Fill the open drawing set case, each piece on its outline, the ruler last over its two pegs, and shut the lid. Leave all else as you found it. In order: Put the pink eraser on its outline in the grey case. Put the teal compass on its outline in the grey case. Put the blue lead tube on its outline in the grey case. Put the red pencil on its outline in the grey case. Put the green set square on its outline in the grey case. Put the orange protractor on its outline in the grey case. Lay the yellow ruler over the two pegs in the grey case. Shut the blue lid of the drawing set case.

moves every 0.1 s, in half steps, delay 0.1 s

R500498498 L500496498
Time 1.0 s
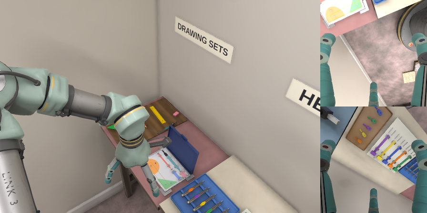C542 R576653294500600500432500573142t500418647i571541647m429541647e607596231 L475656352500600500568500427142t500582647i571459647m429459647e424556323

hold
hold
L499498496
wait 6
B500503498
B500510494
B500520488
B500531482
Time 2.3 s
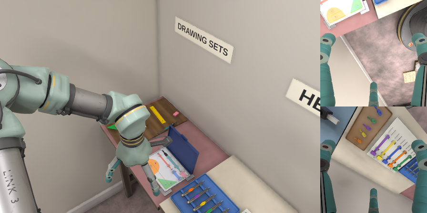C542 R576653295500600500433500574142t500418647i571541647m429541647e606596231 L475656353499600500567500426142t500582647i571459647m429459647e424556325

B500540476
B501549471
B501556467
R500498498 B501561464
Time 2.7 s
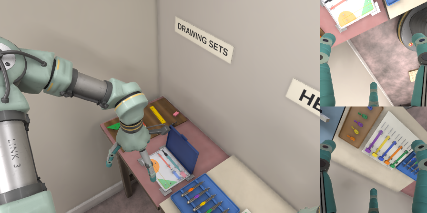C542 R570653301500600500438500578142t500418647i571541647m429541647e597596235 L473656367500600500562500422142t500582647i571459647m429459647e421557339

B501564461
B502566460
B502567460
B502565461
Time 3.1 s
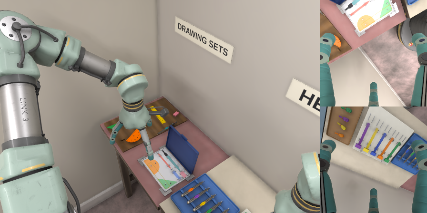C542 R562653312500600500447500585142t500418647i571541647m429541647e583596243 L473656387500600500553500415142t500582647i571459647m429459647e419557365

B501561463
B501556466
B501549470
B501541475
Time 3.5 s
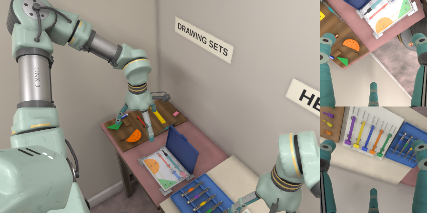C542 R556653322500600499455500589142t500418647i571541647m429541647e570596251 L476656406500600500545500410142t500582647i571459647m429459647e419556390

B500532481
B500522487
B500511493
hold
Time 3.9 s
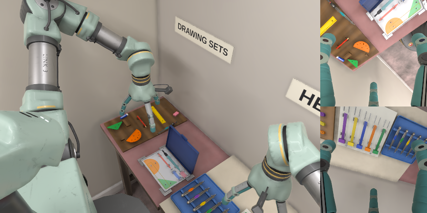C542 R554653327500600499460500592142t500418647i571541647m429541647e563596256 L477656416500600499540500408142t500582647i571459647m429459647e420556404

hold
hold
hold
hold
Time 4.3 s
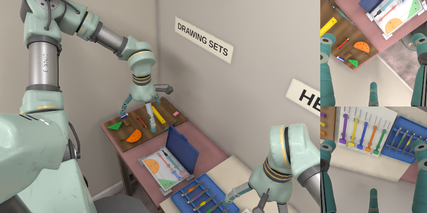C542 R554653326500600500460500592142t500418647i571541647m429541647e562596257 L478656415499600500540500408142t500582647i571459647m429459647e421556405

hold
hold
hold
hold
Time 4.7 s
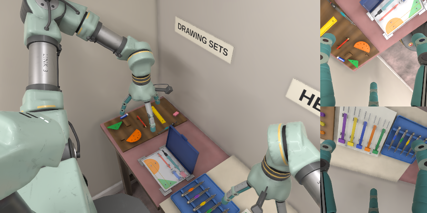C542 R554653327500600500460500592142t500418647i571541647m429541647e562596257 L478656416500600500540500408142t500582647i571459647m429459647e420556405

hold
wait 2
L497496499500498500500
L493494504502492499500
L487490509502482499500e486508503
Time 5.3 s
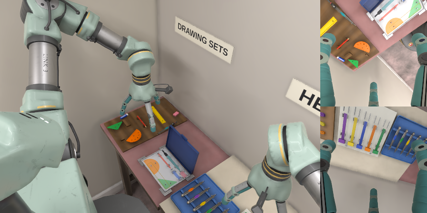C542 R554653327500600500460500592142t500418647i571541647m429541647e562596257 L478656415500600500540500408142t500582647i571459647m429459647e420556405

L480488518504472498500e474512503
L471486525504462498500e463516504
L464484531504452498500e455520504
L458484537505442497500e447524504
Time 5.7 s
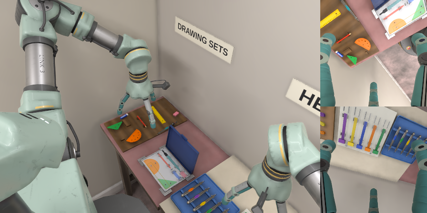C542 R554653327500600500460500592142t500418647i571541647m429541647e562596257 L475655418500600501553501415142t500582647i571459647m429459647e417557405

L452486538503432496500e440532503
L447488541503424496500e436540503
L444492540503416496500e432548505
L443496538500410496500e433556507
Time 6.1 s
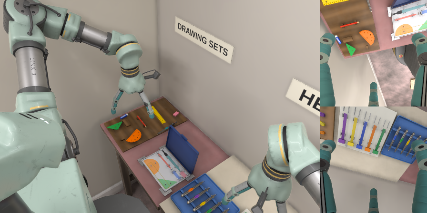C542 R554653327500600500460500592142t500418647i571541647m429541647e562596257 L468653425502600503578500438142t500582647i571459647m429459647e407561405

L445504537500404496500e434564509
L449510532497400495500e440572510
L454516528496396497500e448580513
L462520523494396497500e456586515
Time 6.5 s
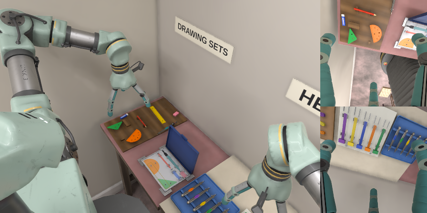C542 R554653327500600500460500592142t500418647i571541647m429541647e562596257 L460654431503600503599498483142t500582647i571459647m429459647e396570405

L471524518495396498500e467590518
L481526515493396499500e477590520
L491528512493398499500e489590522
L502528508491400500500e499590523
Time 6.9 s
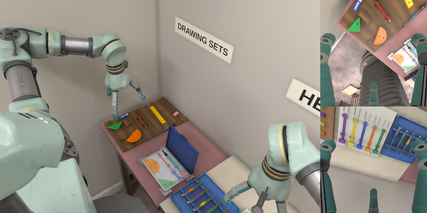C542 R554653327500600500460500592142t500418647i571541647m429541647e562596257 L455658434503600501593497537142t500582647i571459647m429459647e390582407

L513524507494402501500e509586525
L521520505495406503500e522582527
L527514503496412505500e528572526
L533510502496418505500e538564527
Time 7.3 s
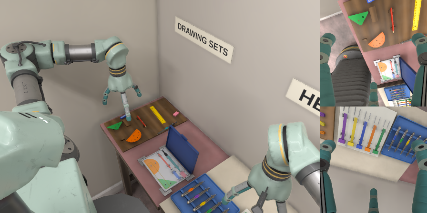C542 R554653327500600500460500592142t500418647i571541647m429541647e562596257 L457662435502600499563499577142t500582647i571459647m429459647e389595410

L535504501497424504500e541552525
L537500500500428504500e542542523
L535494501502434504500e542534523
L534492500502442504500
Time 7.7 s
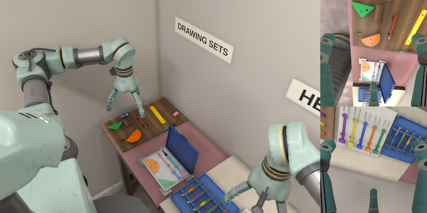C542 R554653327500600500460500592142t500418647i571541647m429541647e562596257 L462663436501600498528501596142t500582647i571459647m429459647e394603414

L532488501502450504500
L527488499502458504500
L522488499503466501500
L517490498503474501500
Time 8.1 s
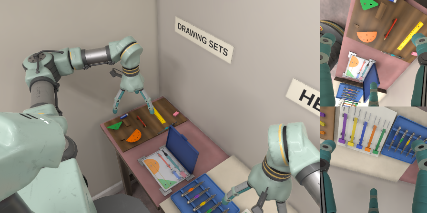C542 R554653327500600500460500592142t500418647i571541647m429541647e562596257 L467662436499600499502501600142t500582647i571459647m429459647e400607416

L511492499
L506494499500490500500
L502496499500496500500
L501496497
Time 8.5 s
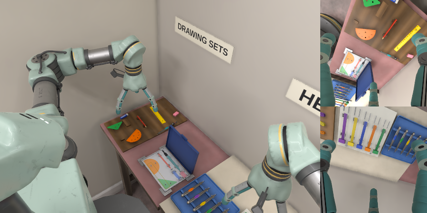C542 R554653327500600500460500592142t500418647i571541647m429541647e562596257 L469661437499600500493500600142t500582647i571459647m429459647e402608417

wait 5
L498496496
L497494495
hold
hold
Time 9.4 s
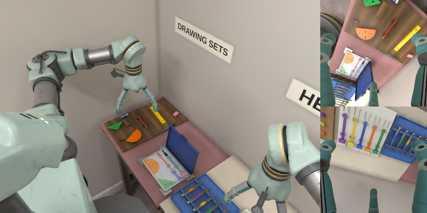C542 R554653327500600500460500592142t500418647i571541647m429541647e562596257 L469661436499600500492500600142t500582647i571459647m429459647e402608417

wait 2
L506502503t500492500i493504500m507504500
L516508512503500501500t500488500i489506500m511506500
L532520526t500489500i490506500m510506500
L546530538505500502500t500492500i491505500m509505500
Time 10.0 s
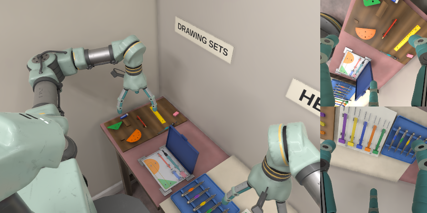C542 R554653327500600500460500592142t500418647i571541647m429541647e562596257 L470661437499600500492500600132t500574647i564463647m436463647e403608417

L563542552508500502500t500494500i490506500m510506500
L576550563510500501500t500495500i490506500m510506500
L583556568513500502500t500494500i491505500m509505500
L588556573513500502500t500493500i490506500m510506500
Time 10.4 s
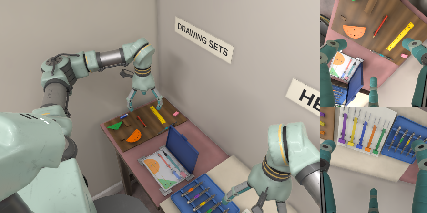C542 R554653327500600500460500592142t500418647i571541647m429541647e562596257 L478667444498600503492497600107t500565647i552470647m448470647e412613420

L590558572513500502500t500492500i496502500m504502500
L590558572512500500500t500492500i496502500m504502500
L587560571512500500500t500491500i497502500m503502500
L580562568512502500500t500501500i496502500m504503500
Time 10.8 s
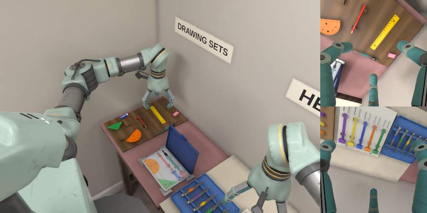C542 R554653327500600500460500592142t500418647i571541647m429541647e562596257 L491676455497600508492492599089t500555647i545474647m455474647e429620421

L568566556t500490499i481511497m519511497
L551568543t500496500i499500500m501500500
L533560527504500500500t500487498i490506498m510506498
L519548514t500501500i508495501m492495501
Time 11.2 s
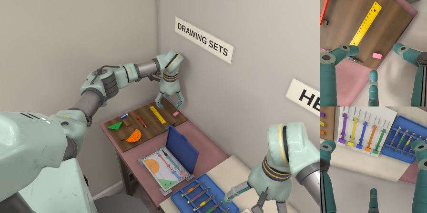C542 R554653327500600500460500592142t500418647i571541647m429541647e562596257 L502687465496599512493488599066t500547647i533481646m467481646e445626420

L510530506
hold
hold
hold
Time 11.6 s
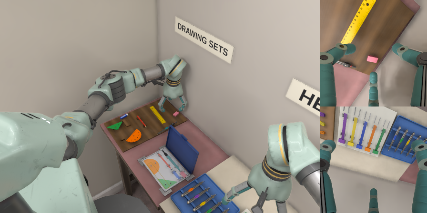C542 R554653327500600500460500592142t500418647i571541647m429541647e562596257 L505693467496599513493487599077t500547647i540477647m460477647e450629418

hold
hold
hold
L499494498
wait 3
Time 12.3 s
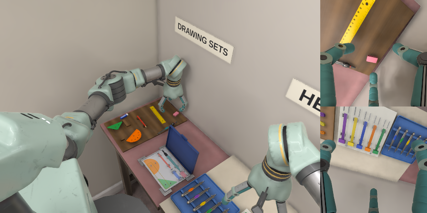C542 R554653327500600500460500592142t500418647i571541647m429541647e562596257 L505693468497599513493486599079t500548647i541476647m459476647e450629418

hold
L496508500
L495520503
L495532503
L496536502
L497532499
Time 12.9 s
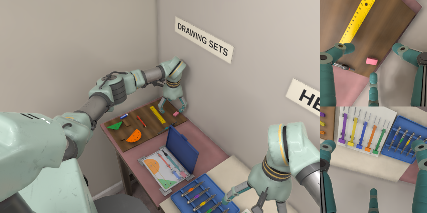C542 R554653327500600500460500592142t500418647i571541647m429541647e562596257 L505696468497599513493487599079t500548647i541476647m459476647e450630418

L498526496
L496514497500500500500
L493506499
L488500502498500501500
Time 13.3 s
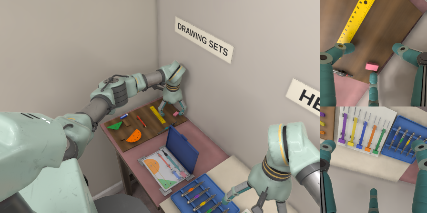C542 R554653327500600500460500592142t500418647i571541647m429541647e562596257 L505701468497599513493487599079t500548647i541476647m459476647e452633417

L481498506496500502500
L473496508495500503500
L467496511493500504500
L462496514
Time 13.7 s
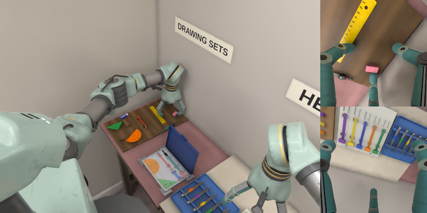C542 R554653327500600500460500592142t500418647i571541647m429541647e562596257 L503701469496599512493488599079t500548647i541476647m459476647e452632417

L462496514494500501500
L462496514
L464496513
L466496512497500499500
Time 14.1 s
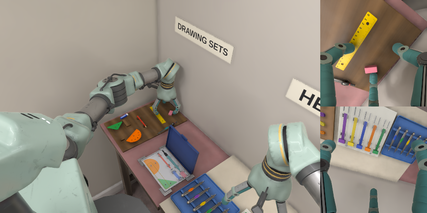C542 R554653327500600500460500592142t500418647i571541647m429541647e562596257 L497701472495600508493491599079t500548647i541476647m459476647e451632417

L471494509
L478486505
L487478501
L495478498
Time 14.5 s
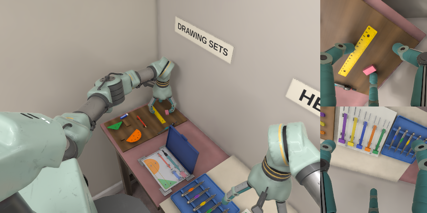C542 R554653327500600500460500592142t500418647i571541647m429541647e562596257 L493701474495600507493493599079t500548647i541476647m459476647e448631418

hold
L498490496
hold
hold
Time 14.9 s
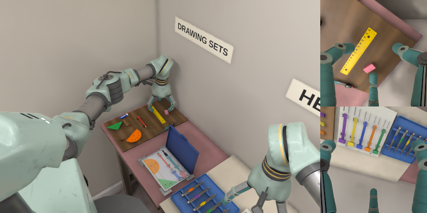C542 R554653327500600500460500592142t500418647i571541647m429541647e562596257 L492699474495600507493493599079t500548647i541476647m459476647e447630418

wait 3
L503496494498506496500t500492495i493505494m507504494
L509498488497514495500t500488491i490506490m510506490
L515498485496524493500t500488489i489507487m511506487
L517500481496528493500t500488491i490506491m510506491
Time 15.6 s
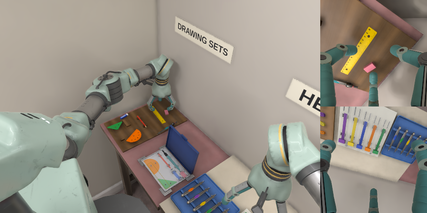C542 R554653327500600500460500592142t500418647i571541647m429541647e562596257 L493699474496600506495493600063t500540642i534480642m466480642e447630418

L519500480496532493500i490506495m510506495
L519500480496532493500i497502499m503502499
L519502480496534493500t500498499i496502499m505503499
L520502482496532493500t500497499m503502500
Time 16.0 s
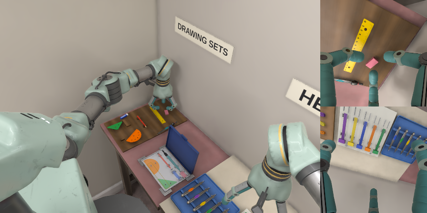C542 R554653327500600500460500592142t500418647i571541647m429541647e562596257 L496699471500600505510495599038t500528633i523487633m477486633e446630418

L518502483498530492500t500504502i496502499m503502499
L516500484498526492500t500494497i488507494m512507494
L511498487499520494500t500496498i497502498m503502498
L506496490498512496500t500490496i493504496m508504496
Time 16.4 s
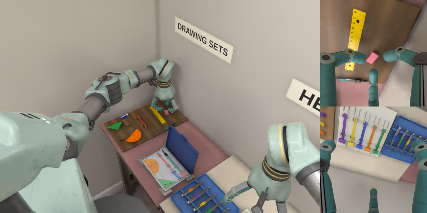C542 R554653327500600500460500592142t500418647i571541647m429541647e562596257 L499700469505600502526496596030t500527633i518490631m482490631e446631418

Lt500500501i505497503m494497503
L500496496
Lt500503502
hold
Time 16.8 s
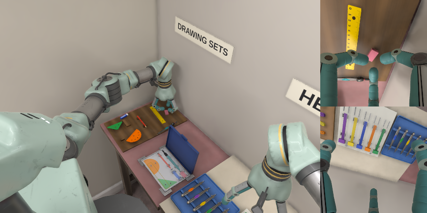C542 R554653327500600500460500592142t500418647i571541647m429541647e562596257 L500700468506600501531497595026t500522632i518490631m482490631e446631418

hold
L498502496
L498508496
L501518497
L501522497
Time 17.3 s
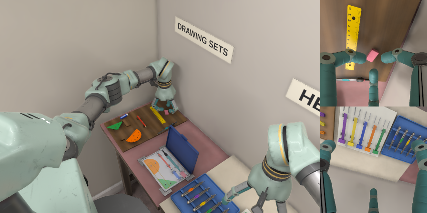C542 R554653327500600500460500592142t500418647i571541647m429541647e562596257 L500701468506600501531497595030t500523633i520489632m480489632e446632418

L501522497
L500518496
hold
L498504496
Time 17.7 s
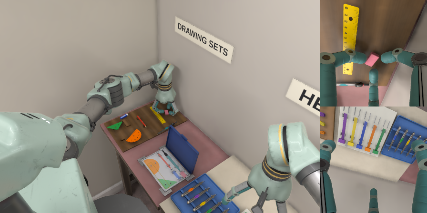C542 R554653327500600500460500592142t500418647i571541647m429541647e562596257 L500705469506600501531497595030t500523633i520489632m480489632e448633417

hold
hold
hold
Lt500495500i497502500m503502500
Lt500494500m504502500
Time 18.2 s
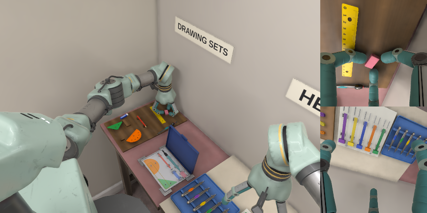C542 R554653327500600500460500592142t500418647i571541647m429541647e562596257 L500706469506600501531497595030t500523633i520489632m480489632e448634417

Lt500495500i496502500m504502500
Lt500501500i499500500m501500500
Lt500499498i497502498m503501498
hold
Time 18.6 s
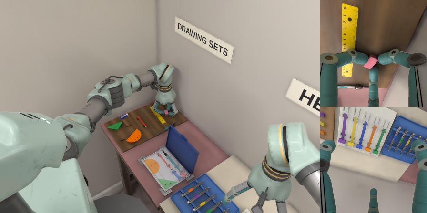C542 R554653327500600500460500592142t500418647i571541647m429541647e562596257 L500706469506600501531497595022t500519633i517490632m483490632e448634417

Lt500499499i498501499m502501499
Lt500499500
hold
Li498501499m502501499
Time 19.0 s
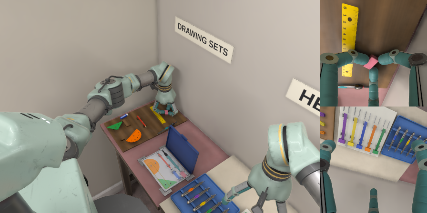C542 R554653327500600500460500592142t500418647i571541647m429541647e562596257 L500706469506600501531497595021t500518631i516491632m484491631e448634417

Li497501499
Lt500498500
hold
L498494496m502501499
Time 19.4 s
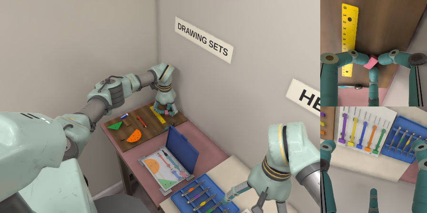C542 R554653327500600500460500592142t500418647i571541647m429541647e562596257 L500706469506600501531497595020t500518632i516491632m484491631e448634417

L498484496t500499499i497502498
L497472495500498500500
L493458483m503501499
L485450469502494499500m503500499
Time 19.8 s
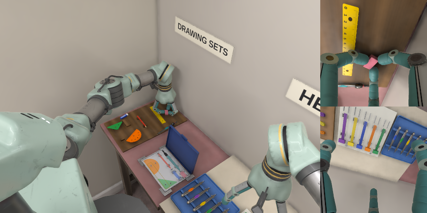C542 R554653327500600500460500592142t500418647i571541647m429541647e562596257 L500705468506600501531497595020t500517632i516491632m484492631e448633417

L473458439501492497500t500498499
L460470415500488496500i496502498
L448484389500484496500
L440490371499482494500
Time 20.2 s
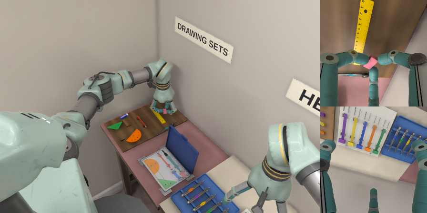C542 R554653327500600500460500592142t500418647i571541647m429541647e562596257 L497699462507600502527496596019t500517632i516491632m485491631e436631419

L436492362499480494500i496503498
L434492356499480494500
L434492356497480495500
L434494356497480495500
